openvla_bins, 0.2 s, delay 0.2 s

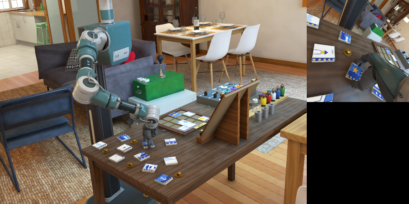R -25 208 1796, 7 94 34, -18 -33 93, 51, tips 15 15 124, 24 80 125, 7 81 125, -10 40 62, -21 39 56. Base. Camera 1605, -7 -94 -34

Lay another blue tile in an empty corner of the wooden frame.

128 109 126 129 139 133 95 128 128 128 128 128 128 128 128 128 128 129 127 128 128 127 128 128 128
